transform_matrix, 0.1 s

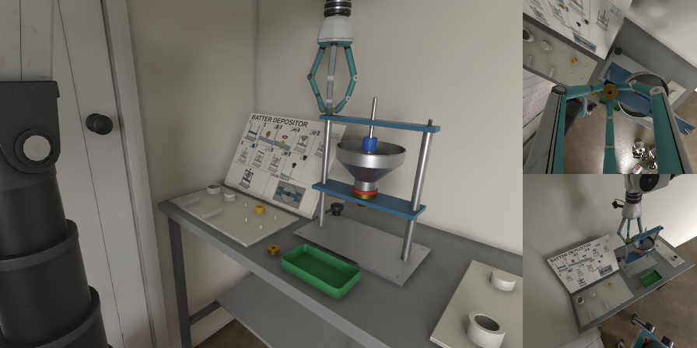R 529 -344 322, 0 0 -100, -40 -92 -1, 24, tips 0 -18 199, 16 9 199, -16 9 199. Base. Camera -224 -468 402, 88 36 -32, 38 -93 0
matrix: 0.918 -0.397 0.002 0.529 -0.398 -0.918 0.005 -0.344 0.000 -0.005 -1.000 0.322; gripper: 0.024; thumb: 0.000 -0.018 0.199; index: 0.016 0.009 0.199; middle: -0.016 0.009 0.199
base: 0.000 0.000 0.000

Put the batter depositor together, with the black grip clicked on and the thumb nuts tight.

matrix: 0.919 -0.395 0.003 0.529 -0.395 -0.919 0.002 -0.343 0.002 -0.003 -1.000 0.323; gripper: 0.010; thumb: 0.000 -0.009 0.196; index: 0.004 0.003 0.194; middle: -0.003 0.001 0.194
